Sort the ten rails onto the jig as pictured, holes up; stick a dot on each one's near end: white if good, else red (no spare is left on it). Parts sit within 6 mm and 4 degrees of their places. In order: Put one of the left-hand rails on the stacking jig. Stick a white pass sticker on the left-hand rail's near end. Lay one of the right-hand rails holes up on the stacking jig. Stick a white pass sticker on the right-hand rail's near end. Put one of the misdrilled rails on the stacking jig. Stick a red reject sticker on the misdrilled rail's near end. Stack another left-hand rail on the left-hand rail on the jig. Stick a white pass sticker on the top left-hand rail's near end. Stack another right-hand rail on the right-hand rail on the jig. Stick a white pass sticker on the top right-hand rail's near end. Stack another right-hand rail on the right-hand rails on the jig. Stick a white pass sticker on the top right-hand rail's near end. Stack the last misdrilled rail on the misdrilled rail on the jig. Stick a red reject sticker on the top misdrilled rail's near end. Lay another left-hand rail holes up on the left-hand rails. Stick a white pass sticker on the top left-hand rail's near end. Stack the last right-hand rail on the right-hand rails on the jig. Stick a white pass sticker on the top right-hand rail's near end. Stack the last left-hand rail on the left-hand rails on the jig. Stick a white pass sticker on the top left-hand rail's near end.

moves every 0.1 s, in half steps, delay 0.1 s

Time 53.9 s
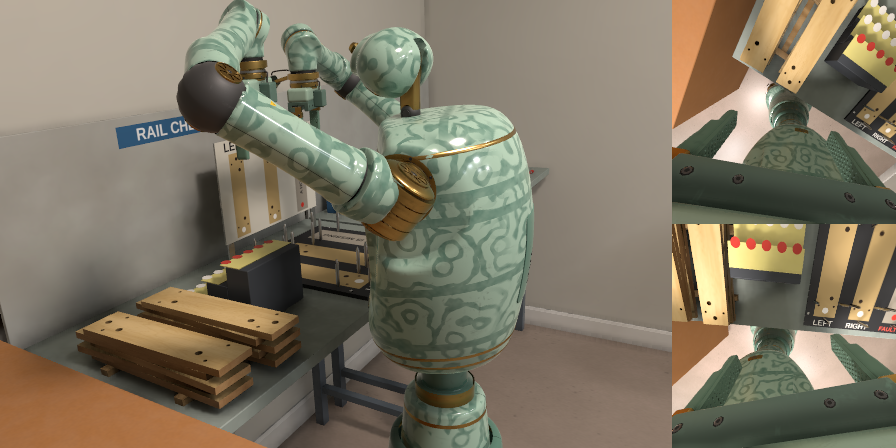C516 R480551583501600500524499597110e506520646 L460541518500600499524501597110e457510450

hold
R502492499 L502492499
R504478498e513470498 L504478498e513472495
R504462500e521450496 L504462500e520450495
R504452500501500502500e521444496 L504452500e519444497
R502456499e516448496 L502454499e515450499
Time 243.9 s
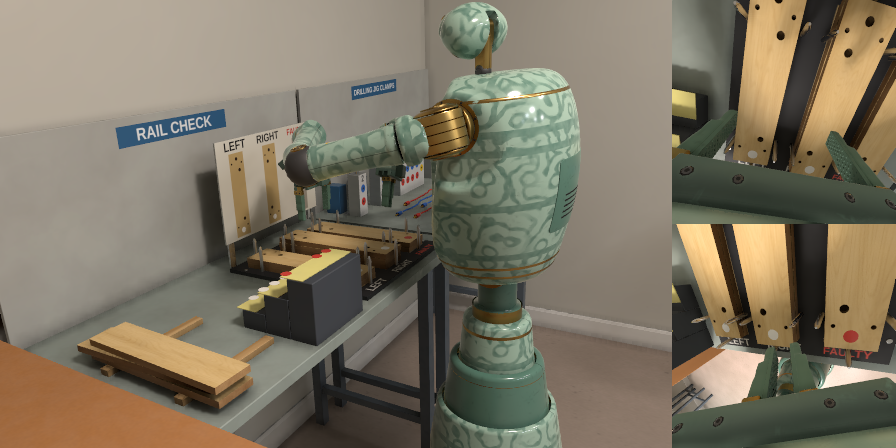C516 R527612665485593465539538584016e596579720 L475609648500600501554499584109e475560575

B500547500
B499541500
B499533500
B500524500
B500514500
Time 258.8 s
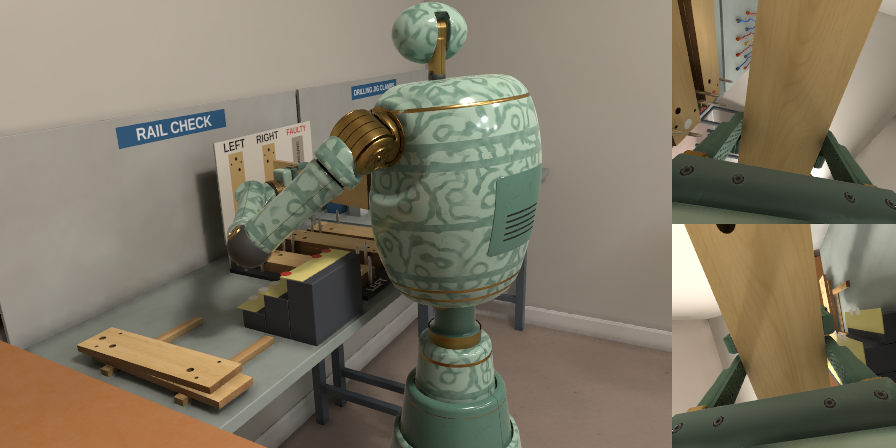C516 R482585639428499430500600499090e589607664 L480584648572499569499400499092e448592538

L502498499
L497498495
L484498481
L466498463e502502472
L445500445e512510461
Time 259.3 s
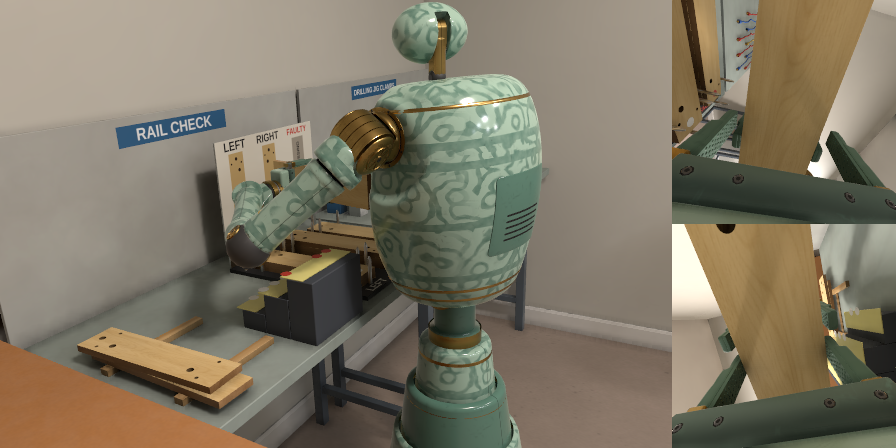C516 R482585639428500431500600499090e590607664 L477584645572499569499400499109e448592536

L434502430498502501500e511506454
L433506420494506505500e501494453
R502498499502500499500 L440514412488510513460e486474451
R504504503509500491500 L459526409482520522460
R504510504520500481500 L474532408476526532460
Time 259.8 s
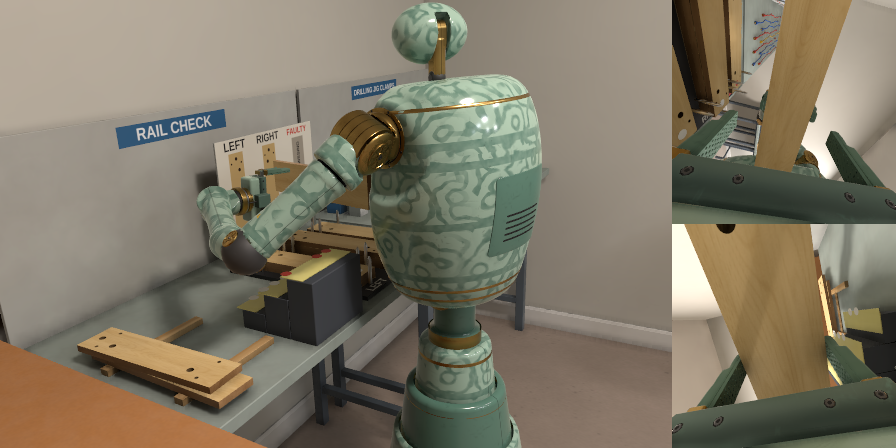C516 R482586639428502431502600500090e590607665 L460586625575509565507400505109e448590523

R508516507529500472500 L482536406474530538500
R511522512537498463500 L484540403473532540500
R514528515545498455500 L482542402474532542500
R517530521551498450500e464416565 L480540403477532543460
R519530524552498447500e448412553 L479538401480532546460
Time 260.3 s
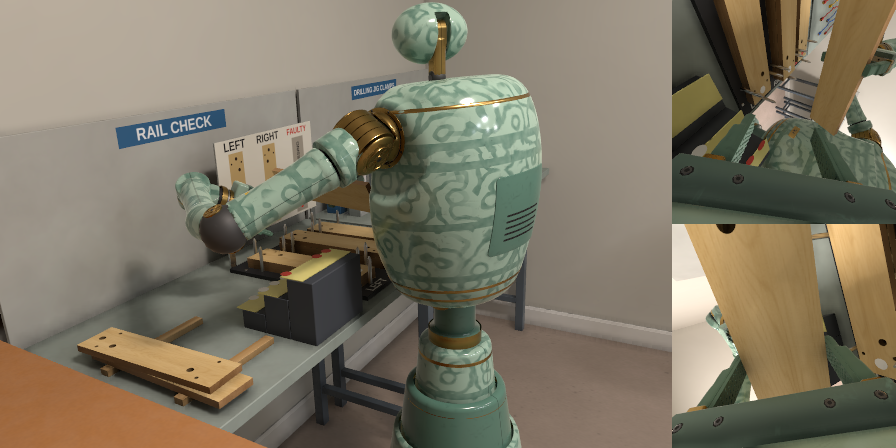C516 R485593642438548438535588533090e588593681 L455597599578549538545413520067e442575513

R520528526551498450500e442412540 L478538403484532544464
R518522522545494457500 L478538408488538539500
R514516520538484465500 L481540418492544533500
R510510515529468477500 L483540435496550520500
R505506513520454486500 L486538449498556505500
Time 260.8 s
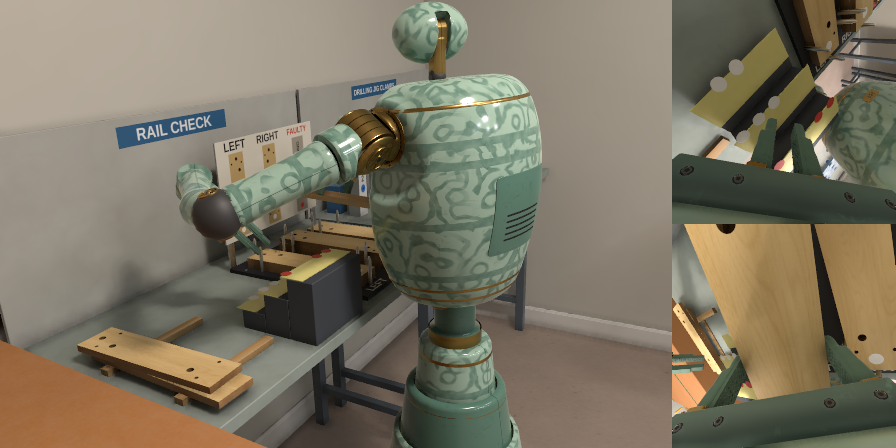C516 R490600648471589465558546567090e573571690 L449608576563577507577437506019e441565504

R502506513514440493500 L488536463498558496500
R499504512510430497500e457490486 L490536471496556493500e484510544
R499504512510426497500e455492482 L490532476495552491500e481498543
R498504514511428499500e457488481 L490526480496544493500e485492537
R498504514510428502500e461488480 L492520484497534495500e489492528
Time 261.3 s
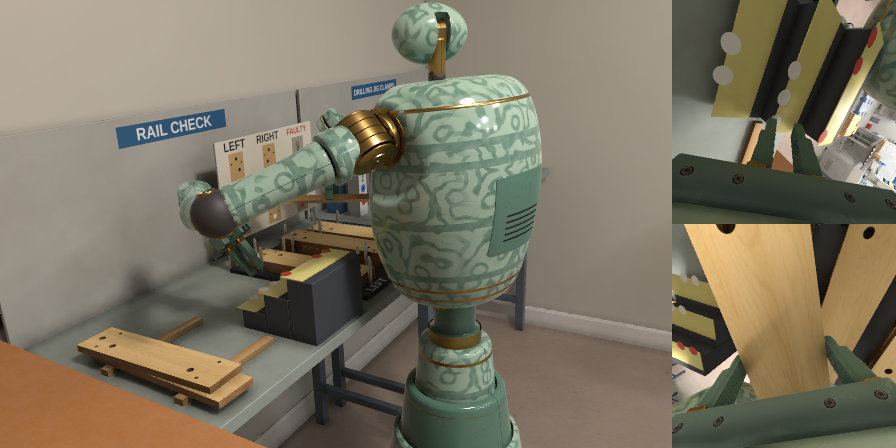C516 R490602652498594467507533594090e561566687 L446618567561574473568433469019e438567513

R498504514510434502500e466492481 L496512488498524496500e492494520
R499500507505462502500 L499506494499512498500e496496509
R501498502503488501500
R502496499501500502500
R502498499 L502498499
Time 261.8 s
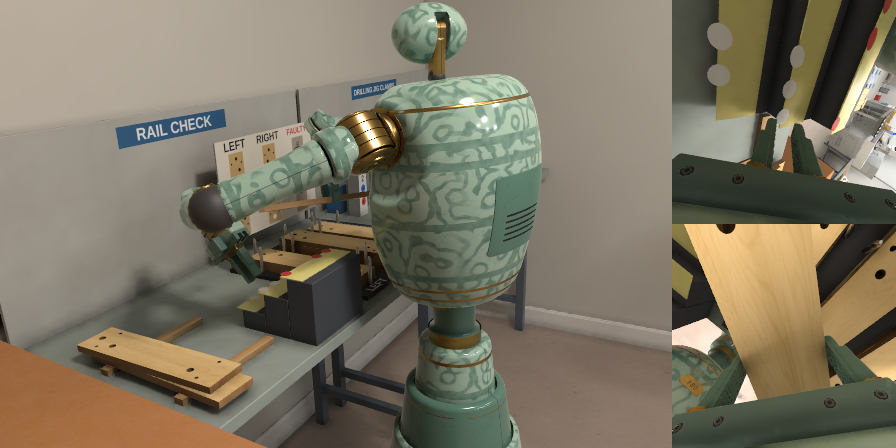C516 R489603655509596474470528591090e554564684 L445620565558572464561431460019e436566517

hold
R500498500500498500500 L502502499
R499498503503488501500 L505510497496500497500
R500498504503476501500 L511516495495500494500
R499500507504464503500 L510518493496500493500
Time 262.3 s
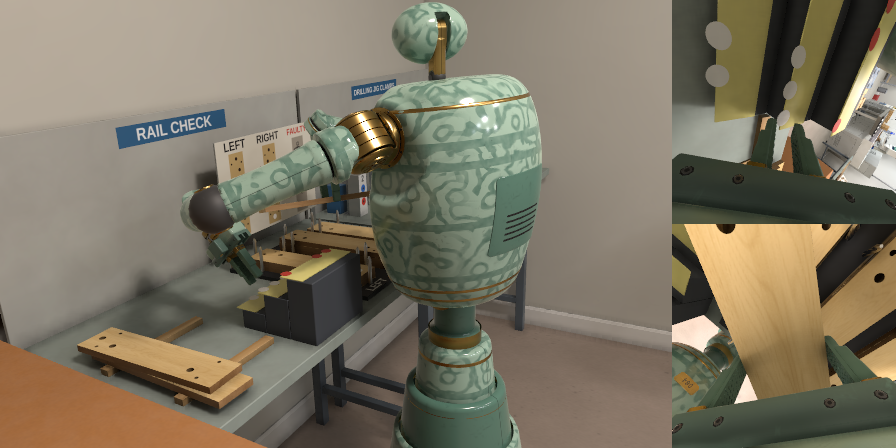C516 R489603655510596475464527589090e553564684 L445622565559571463560430462019e437567518

R496502511506454504500 L510518493496500493500e498500505
R495502512507450505500 L512514492e498496501
R495500512505448506500 L512510492e502498495
R497502513505446506500e490496494 L511504495e501496493
R496502513505446506500e494494496 L509498495e499492494
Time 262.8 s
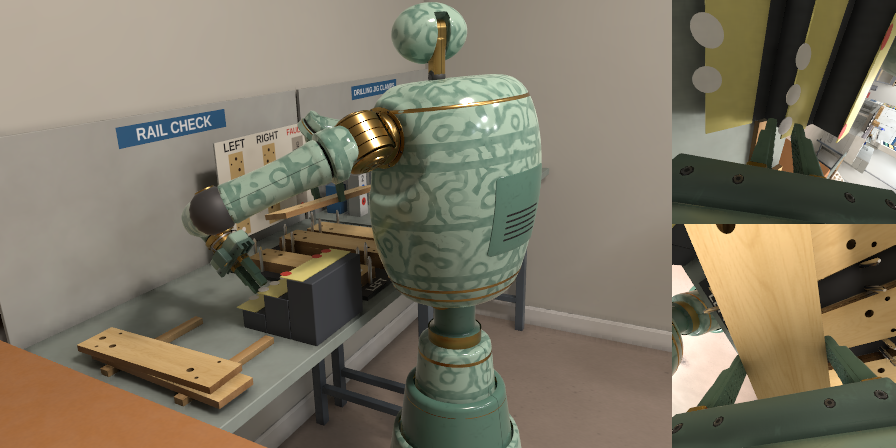C516 R488604659516598486426521564090e549564680 L448626563562568461557427463019e437567518

R494502514504448507500e495494498 L505492497
R493502513504448507500e496498497 L502488499
R495502512504446507500e500500500 L504486498
R496500509502452508500e503504501 L505488497500500500480
R496498506500472504500
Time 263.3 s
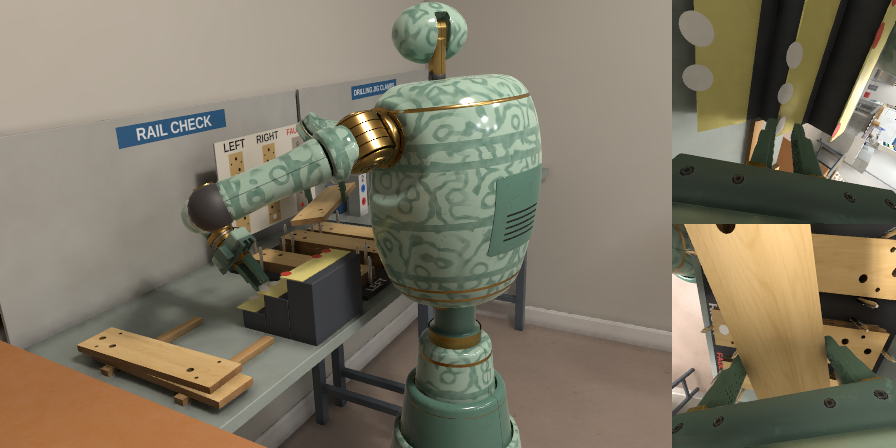C516 R486606662514599497403514519090e548564680 L449624562562568461557427463017e436565517

hold
hold
hold
L501498497
hold
hold
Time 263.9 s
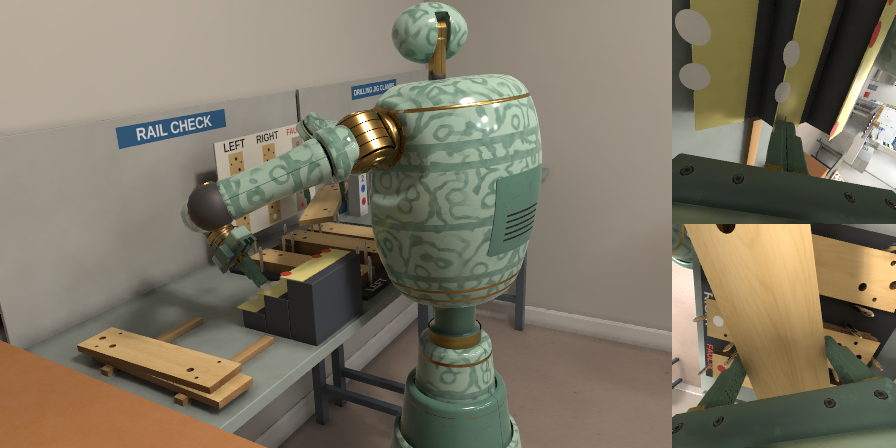C516 R486606663513599498402513512090e548564679 L449623562562568461557427463000e436565517

L500496500
R500498500501496502500 L499486503505500509500
R501498502501490502500 L499474503511498517500
R501498502499486503500 L497468504512494519500
R499498503499484503500 L494468505511488517500
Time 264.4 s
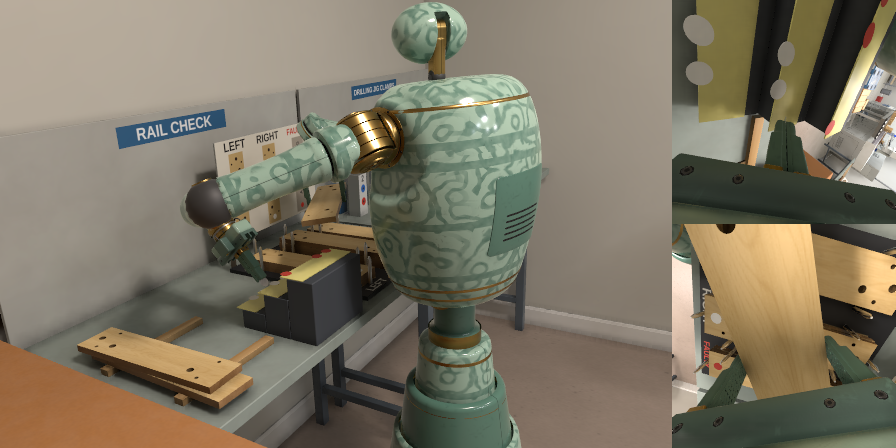C516 R485606663512599499401512507090e548565679 L449619562557575465563434460000e437563514

R497498504501480502500e502494504 L490472512506474513500
R497498504502476504500 L486478516503460505500
R496500504500474504500 L481480521502450504500
R496500506498472505500 L479478524502444504500
R496500506498468505500 L480478528500440504500
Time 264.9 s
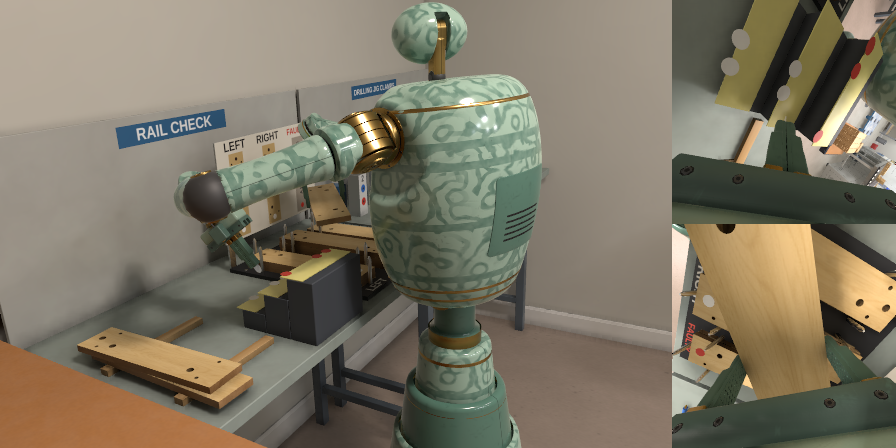C516 R484607664509600501402509485090e549566679 L445613567558581488579441482000e438558507

R496500506500464504500e504508498 L483482533501440506500
R496500504498464505500e504500503 L494490546499442512500
R496500504497466504500 L505498558496442520500
R496500506497470504500 L520506571494444523500
R498500505497472504500 L531510579490446525500
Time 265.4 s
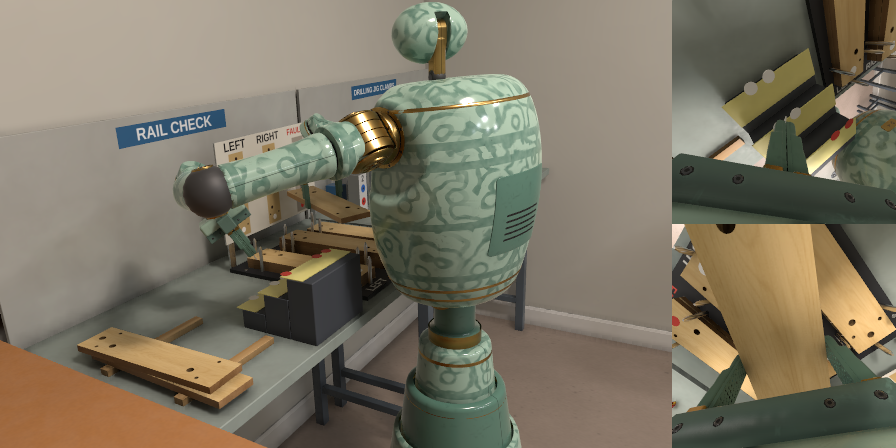C516 R483607666504600502412504453090e550569679 L443610579546587517582451529000e440554501

R497498504497474504500 L533512579487448527500
R497498504499478503500 L532512578484450526500
R499500503499482503500 L529512571484454522500
R499500503499484503500 L524510557486460516500
R498498501499488503500 L521506541488470513500
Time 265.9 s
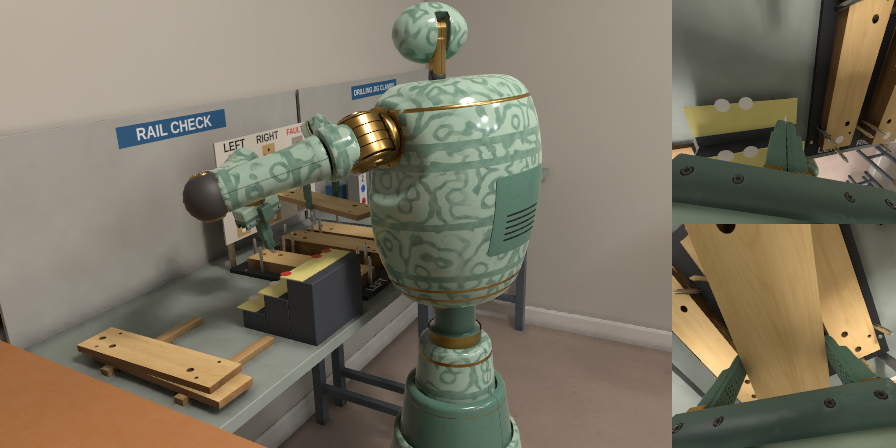C516 R482608667501600500425501434090e551572678 L451614600518597518567475570000e435560515

R500496500498492501500 L516504528493480508500
R502496499 L507502514497488504500
L502500504498496501500
R501498497500500500500
hold
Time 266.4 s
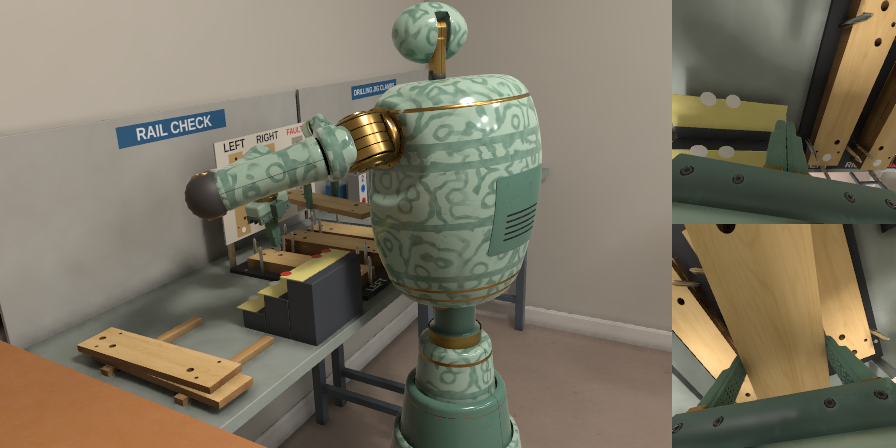C516 R482608667500600500428500431090e551573678 L454615605510598515558482580000e433562526

B500500501
R500496500 B496500511
B489499528
B483497545
B480496555
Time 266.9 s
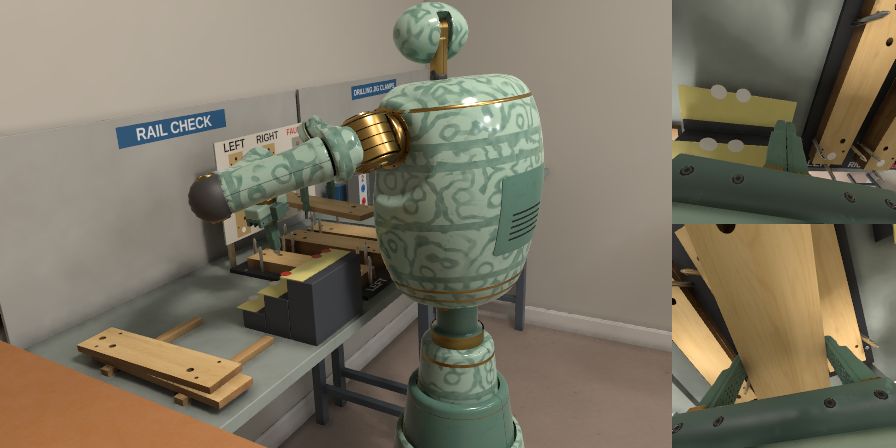C516 R478609661500600499432499427090e548573676 L454615598510598515553482583000e437562519

B479496556
B481497549
R501498502 B487498535
B494499516
hold
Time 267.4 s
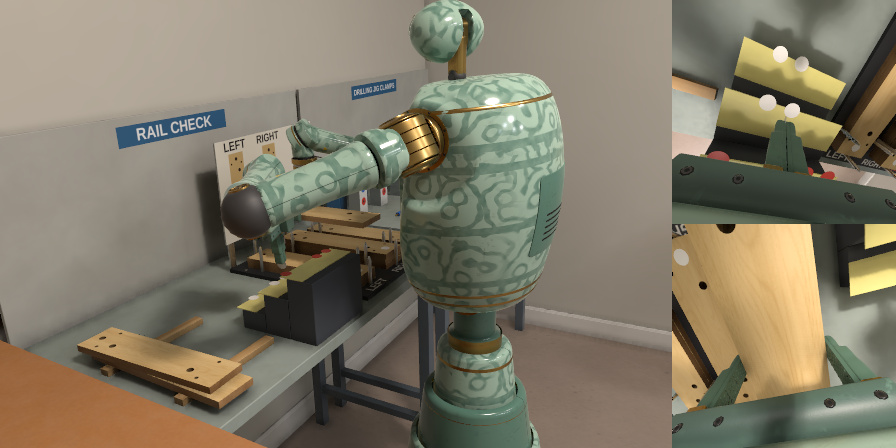C516 R473608640500600500446500416090e537573666 L460614573507598517538482590000e457562492

hold
hold
hold
R496522500 L514498511504496498500
R488552504 L526500525508490498500
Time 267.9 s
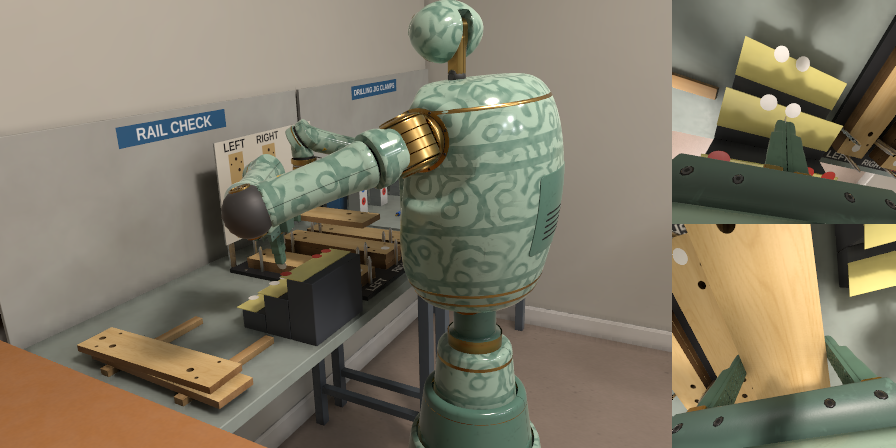C516 R472608640500600500446500416090e537573666 L460614574507598517538481591000e458562491

R482572505 L538502539512486496500
R481578503 L547500548515484495500
R487578502 L556500557520480495500
R496574502 L560500562522478495500
R500566500 L558500558520478495500
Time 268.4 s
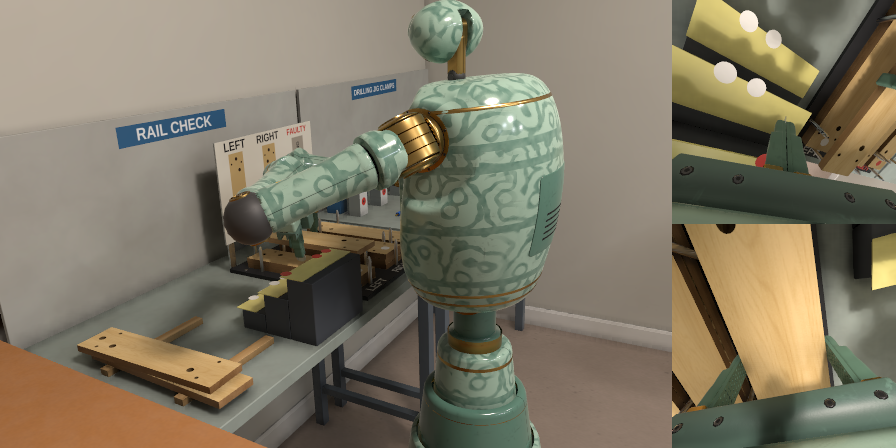C516 R468629641500600499446500416090e538583658 L472615586508595532523467592000e457566496

R500556500 L548500550518482495500
R502542499 L536500536514488497500
R501528497 L525498523509490500500
R501512497 L513498513504494500500
hold
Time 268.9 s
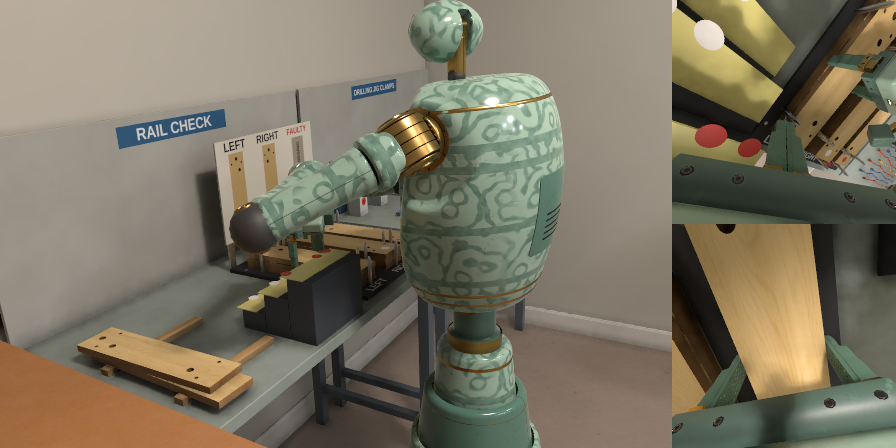C516 R468642641500600499446499416090e539588654 L482615597505590544509456589000e458573503

hold
hold
hold
hold
R501498502500500500519 L505498502
L507496505
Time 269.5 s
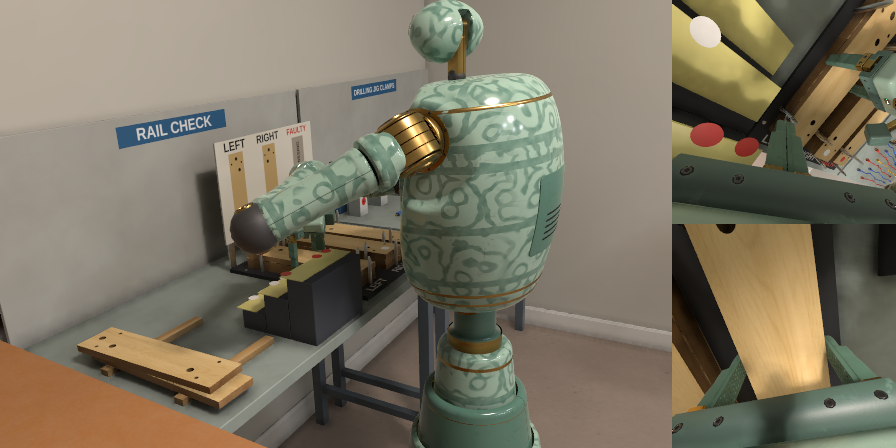C516 R468642641500600499446499416090e539588654 L482615597505590544509455589000e458573504

L508496507
R502496499 L509498509
R502476499 L521504519
R504450503 L532508533
R513428516 L550514551
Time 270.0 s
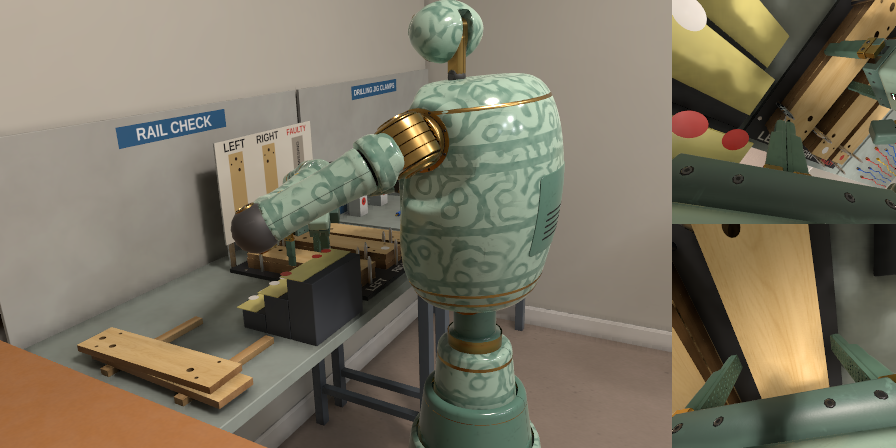C516 R468638641499600499446499416109e539587655 L486615601505590544509455589000e457574508

R527418536 L564518564
R545420558 L566520570
R560430575 L562522565
R562438579 L551532553
R556444570 L537544542
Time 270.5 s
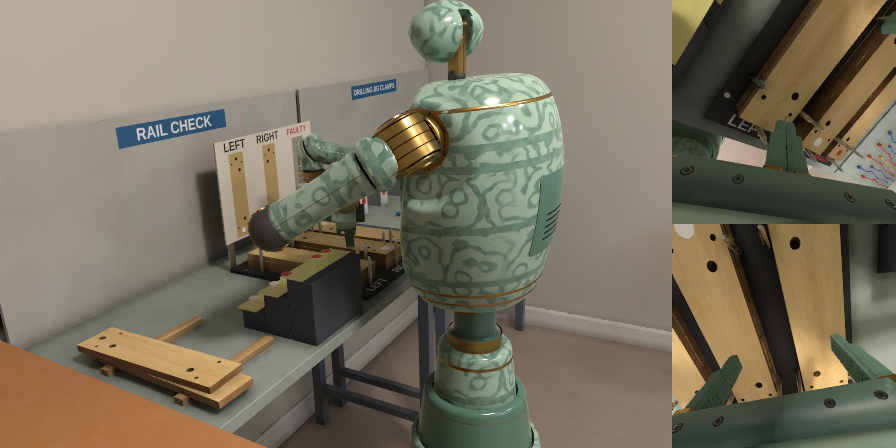C516 R479618655499600500446499416109e546581670 L502621618505590544509456589000e461582530

R543456554e536474545 L519546529
R531470538 L507540514
R516484519 L502522504
L500506500
hold
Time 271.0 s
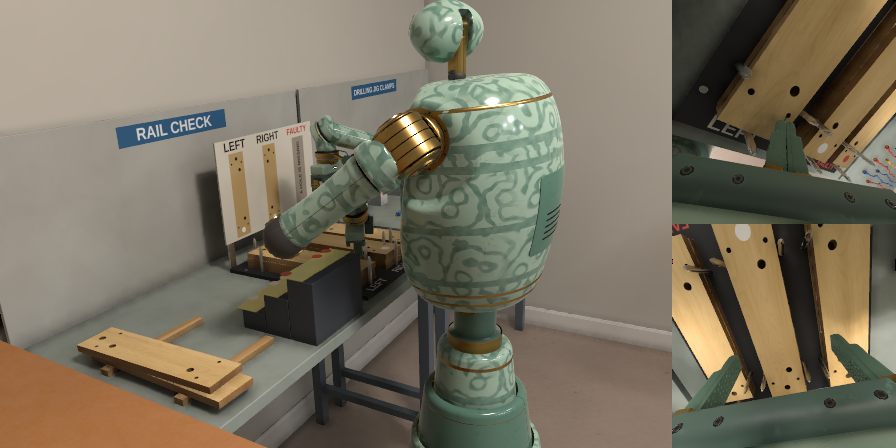C516 R487609666500600499446499416109e555575681 L506631624505590544509456589000e467588537

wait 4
R500500500
hold
hold
hold
L500500500500500500512
hold
hold
hold
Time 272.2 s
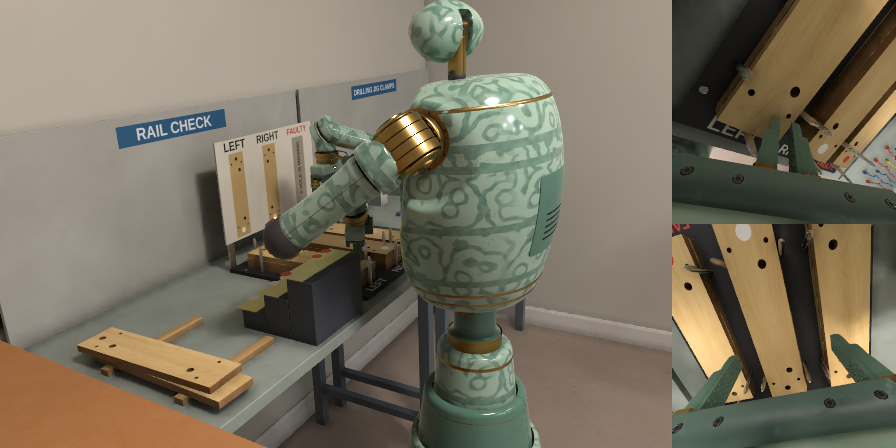C516 R487609666500600499446499416109e555575681 L506631624505590544509456589012e467588536

L500502496
L499506489
L498510483496500502500
L498512483489500501500
L497512486479500502500
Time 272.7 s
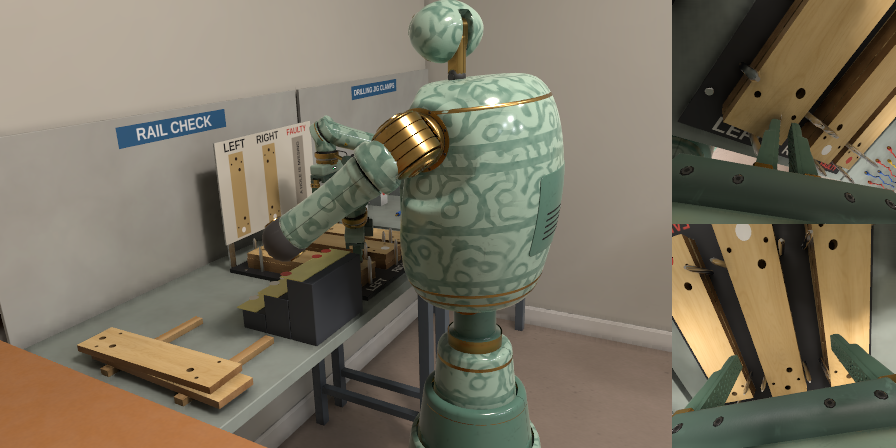C516 R487609666500600499446499416109e555575681 L505632621505590543509457590012e467589535

L498512487470500504500
L500512491466500504500
L501510493463500503500
L501508493466500504500
L500504491470500504500
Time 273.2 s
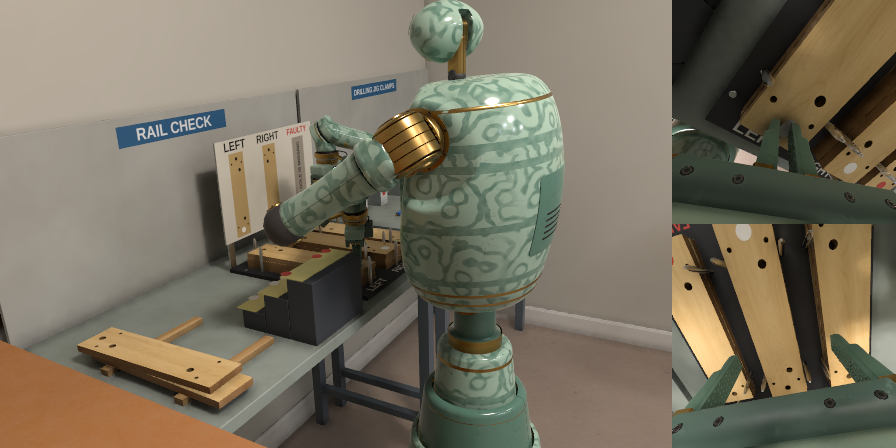C516 R487610666500600499446499416109e555575681 L505636618502598517510483598012e467583546

L498506492477500503500
L499510494483500502500
L501506497489500501500
L501506497494500501500
hold
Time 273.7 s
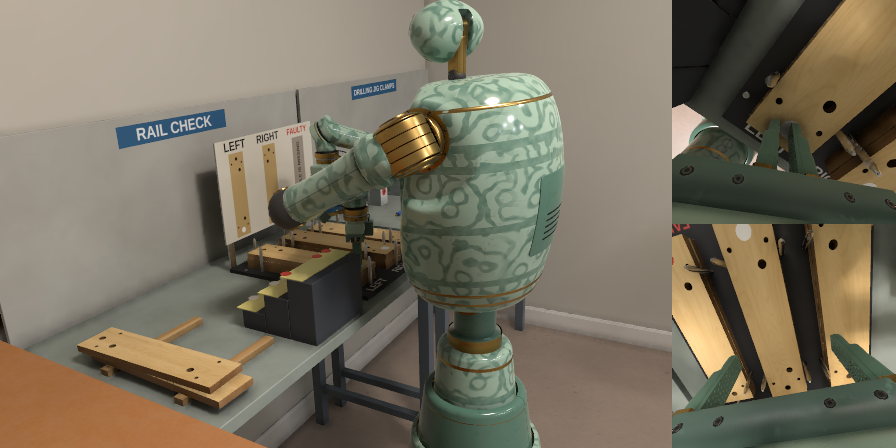C516 R487609666500600499446499416109e555575681 L505637617500600498510502599012e469578555

hold
hold
R500498500500510500500 L502490499506502499500
R500498500500524500500 L501472502513506498500
R502498499500536500500 L499448503519510497500e480492474
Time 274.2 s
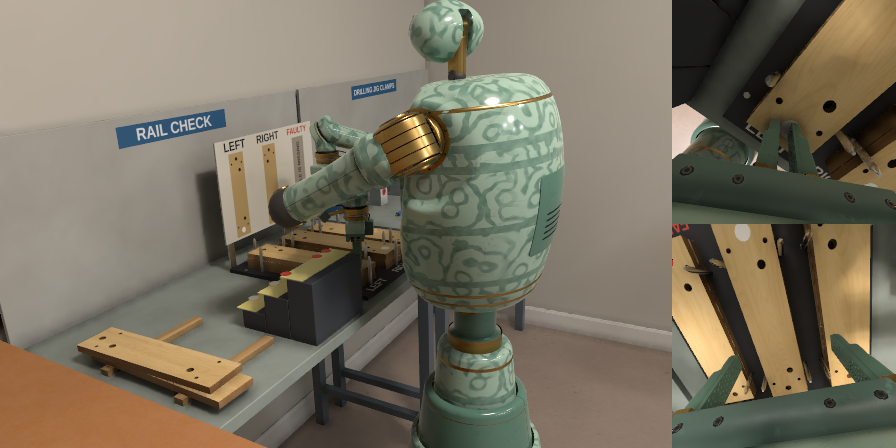C516 R487610666500600499443499418109e555575681 L505636617500600499511501599012e468578555

R502498499500544500500 L495436503525516496500
R501500497500554500500 L487438500527526495500
R499500498500564500500 L477446494523534493500
R500498500500568500500e501488506 L468454489521542492500
R500498500500568500500 L464460487521546492500
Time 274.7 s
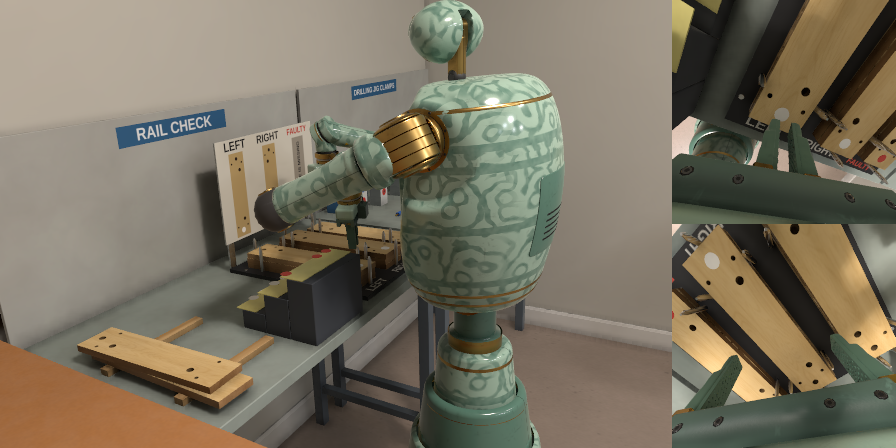C516 R487610666500600500412500452109e556572683 L502621617506598519530480593012e462576544

R502498499500568500500 L467466488518542491500
R502498499500564500500 L471472488513536491500
R502500499500556500500 L479480490510528493500
R500500500500546500500 L486486494506520495500
R500500500499534498500 L494492496504510498500
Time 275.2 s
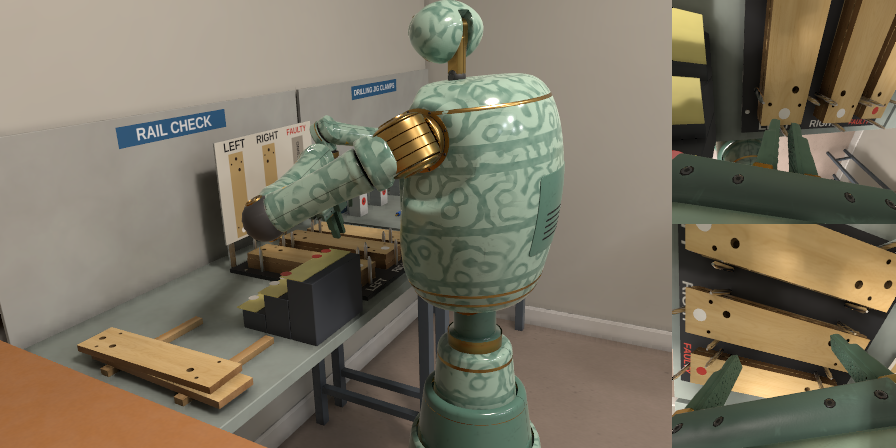C516 R487610666500600500401500511109e556568685 L494612614523593529558463573012e458576531

R500498500500524500500
R502498499500512500500
hold
hold
R500500500500500500500
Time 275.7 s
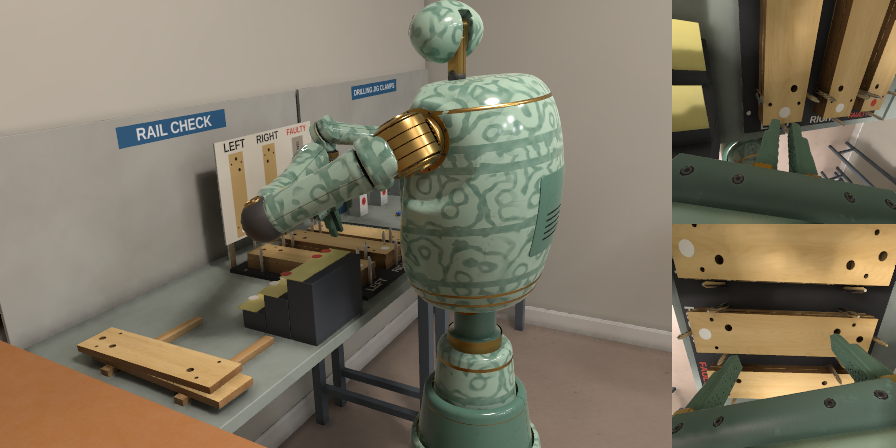C516 R487610666500600500405500530109e556566686 L493611614525592529561462570012e458576530

hold
B502505502
B504514506
B507524511
B510534515
B512543518
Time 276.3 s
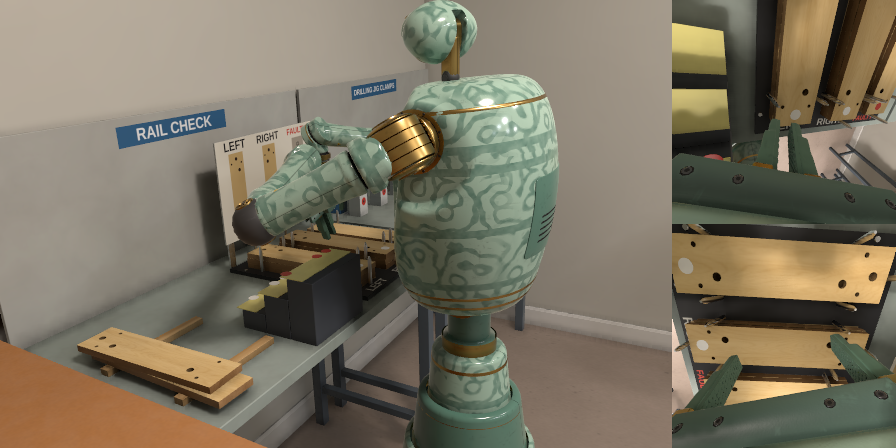C516 R479610660500600500404500528109e549566682 L486611607524593530559462571012e454576524

B514550521
B515555524
B516560526
B517563527
R501498497 B518564528
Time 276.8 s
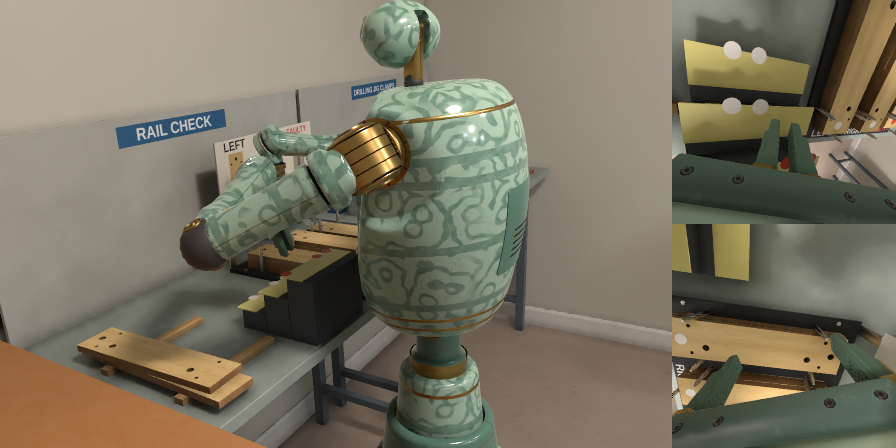C516 R449610630500600500402500519109e518566660 L460611578521592532553462576012e437576495

B518563528
B517562527
B516558525
B515553522
B513546519
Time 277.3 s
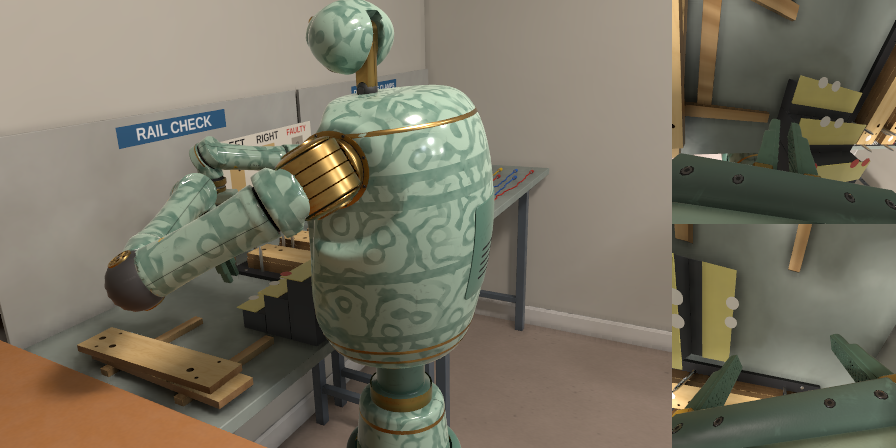C516 R417610593501600500400501509109e483566629 L433611543518592534544462581012e419576457

B510538517
B508529513
B506519508
B503509504
hold
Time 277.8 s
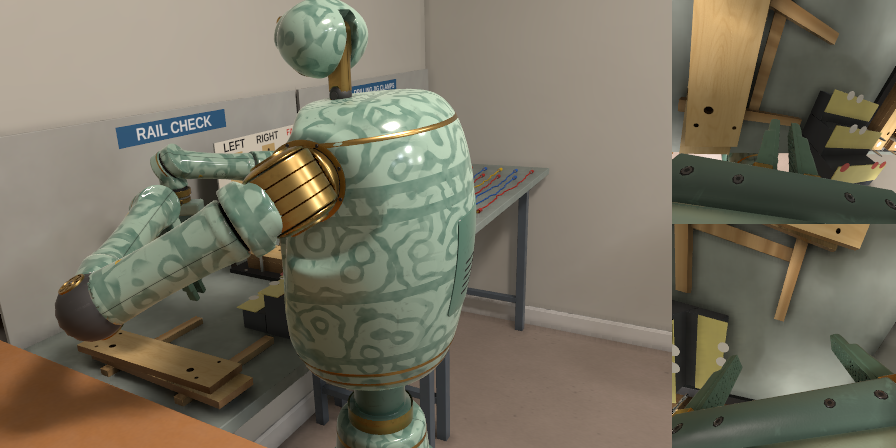C516 R403610574501600500400501504109e465566611 L422611524516592535540461583012e411576435

hold
hold
hold
R517500498499506494460 L490502498496500502540
R539498503500514487460 L481506498493502504540
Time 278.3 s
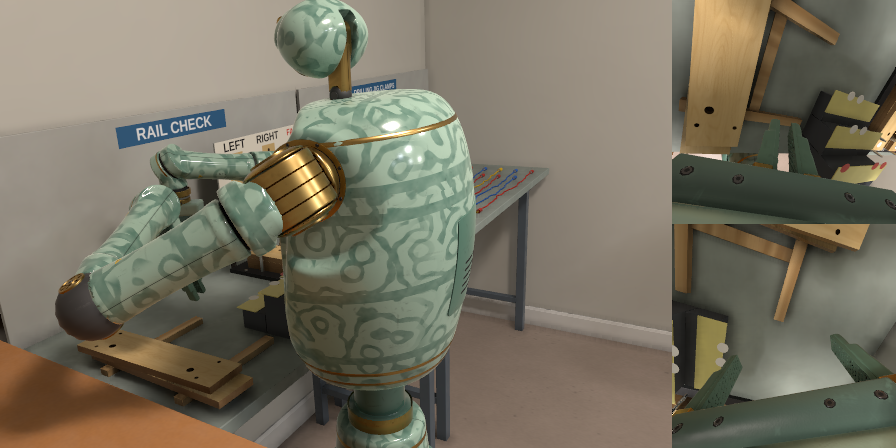C516 R403610574501600500400501505109e464566611 L422612525516593534540462583012e410576435

R558498504498522479460 L472508498491502505540
R573498503495528473460 L464512496489502505540
R590498501493534468460 L455514496486504507540
R601496501488538463489 L449516497482504509522
R607494500486540462500 L445516497481504512500
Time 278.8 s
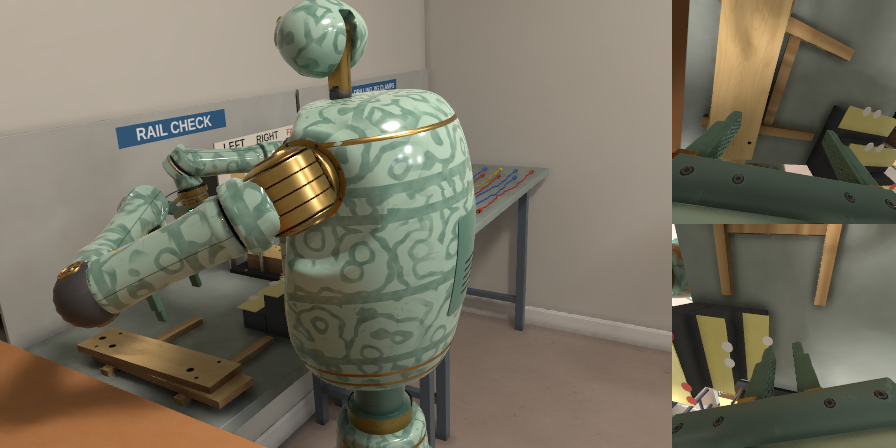C516 R423609575523597493407524529020e469561617 L412615524512596524545474586109e409573438

R608496501483540462500 L441518494481506512500
R600506503481534462500 L443516493483506511500
R588520510480524465500 L450514494484504508500
R571536516480512470500 L458510497487502509500
R554548522482502473500 L465510497488502508500
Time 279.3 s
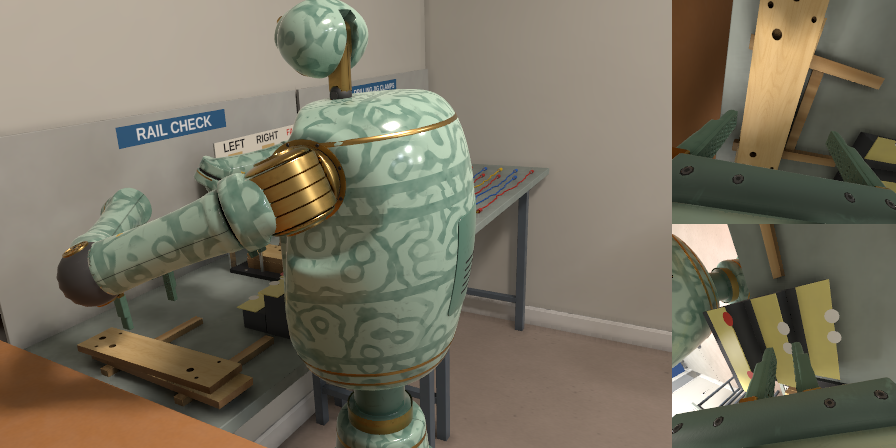C516 R449612576548582468432557546020e485559628 L397619523504600507550492586110e407569447

R535544520488496481500 L471508497492502506500
R520534517494492487500 L480504496496502504500
R509518509 L489502496
R503504501499498498500 L497500499498500501500
hold
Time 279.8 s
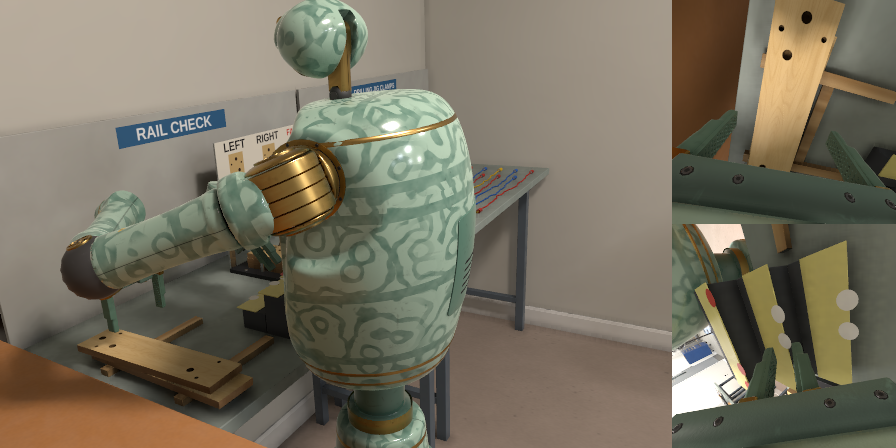C516 R455621580559572463439569539020e488564628 L391621522500600502551499586110e407568450

hold
R505510497498500496500 L514522493e506522490
R511518495496502493500 L528546484e512538480
R512520492496502493500 L530566480
R512518492496500496500 L527574482
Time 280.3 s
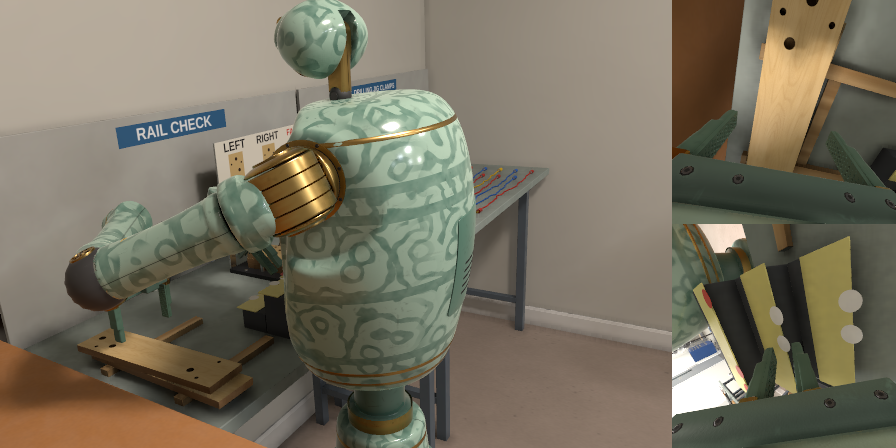C516 R457623580561569461442572538020e488565627 L394628520500600501551499586110e408572449

R513516494496500497500 L518570491
R513512494499500498500e508514498 L507554496
R511504495e508510498 L502534499
R508498494 L500516500
R504492496
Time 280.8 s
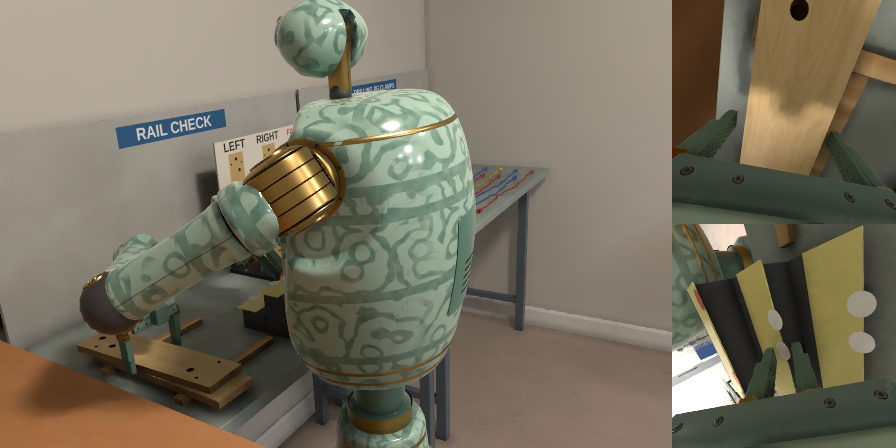C516 R460626578563567460444574536020e489569626 L397643519500600501551499586110e412581447

R504490498
R504488498
R504488498
R502492499
R502496499
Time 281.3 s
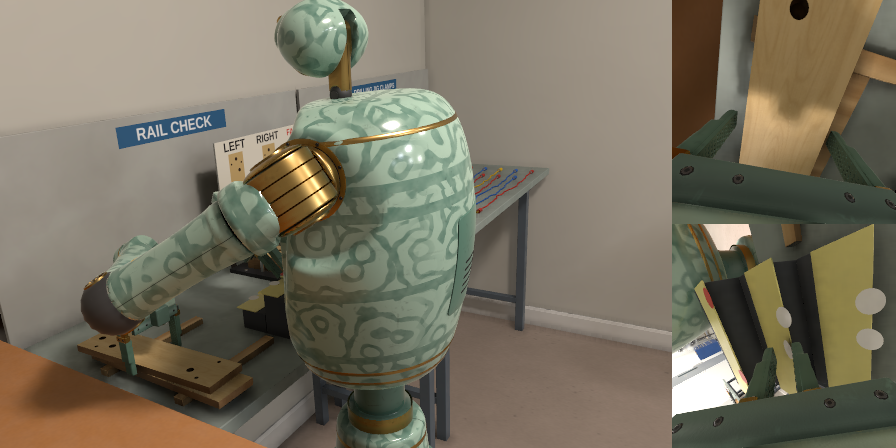C516 R460624577563567460444574536020e490567627 L397643519500600501551499586110e413581447

hold
R502500499500500500480 L500500500500500500460
L502498499500500500460
L502498499500500500460
L500498500500500500490
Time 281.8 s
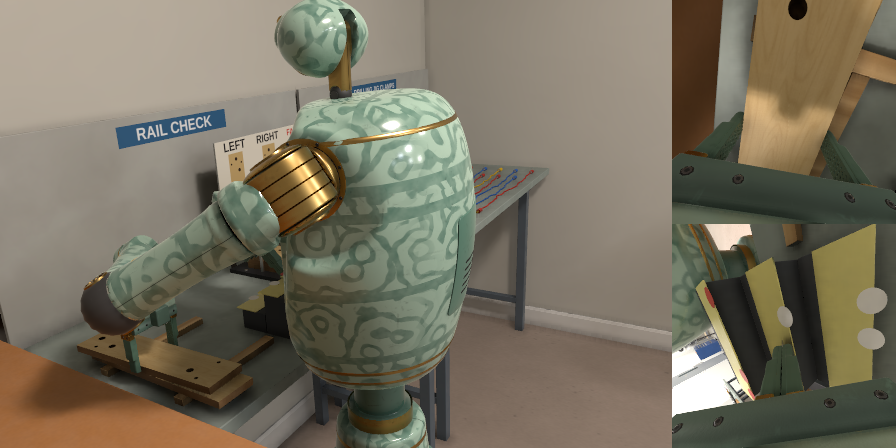C516 R461624577563567460444574536000e490567627 L397643519500600501551499586090e413581447

L500498500500500500490
L500498500500500500490
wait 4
R498486501505500509500 L502486499
R496474502511500517500 L502470499
R495468503513504521500 L502460499
R492468502512510519500 L503454501
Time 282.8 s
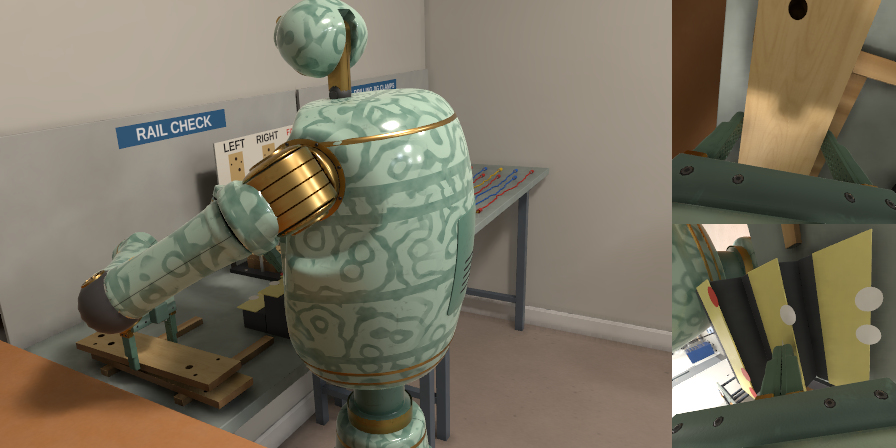C516 R460621578558572463439569539000e492565629 L397640519500600501551499586090e412580447

R485474505511524512500 L500444500
R479482508509536509500 L500438500
R474486511507546510500 L500430500
R469486514509552509500 L500422500
R467484514510556506500 L503422501
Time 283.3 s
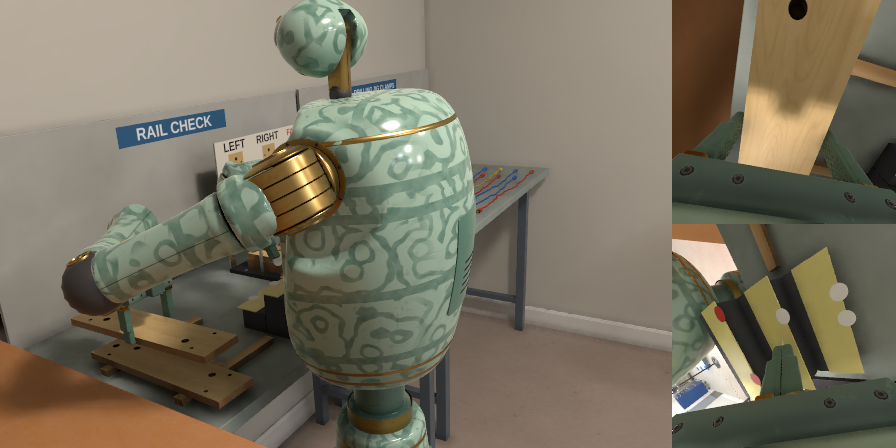C516 R455615579538583459445556561000e499560632 L397625519500600501551499586090e408571446

R467484514510556506500 L503430505500498500500
R468486516512556505500 L505444513500496500500e491470513
R469486518513556504500 L507458523501494502500e495478521
R471492523515556504500 L511474535500490500500
R475498530517554503500 L511482544500488500500
